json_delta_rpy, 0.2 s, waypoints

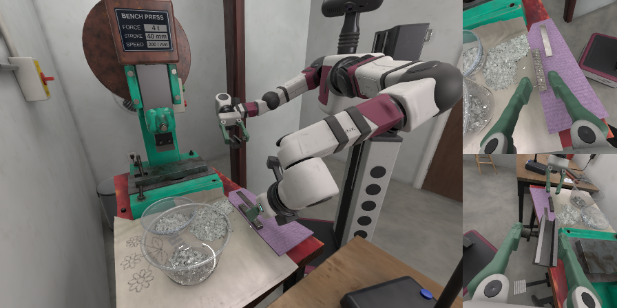R 430 201 141, -41 77 -49, 88 47 0, 60. L 321 500 57, 42 -53 -74, -78 -62 0, 31. Camera 292 914 393, 20 -89 -40, -98 -20 -4

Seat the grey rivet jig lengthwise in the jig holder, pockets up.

{"right": {"position": {"x": 0.7, "y": -0.2, "z": -0.3}, "rotation": {"roll": -0.5, "pitch": -0.5, "yaw": -0.1}, "grip": 0.47}, "left": {"position": {"x": -0.2, "y": -0.9, "z": -0.1}, "rotation": {"roll": 0.2, "pitch": 0.2, "yaw": -0.1}}}
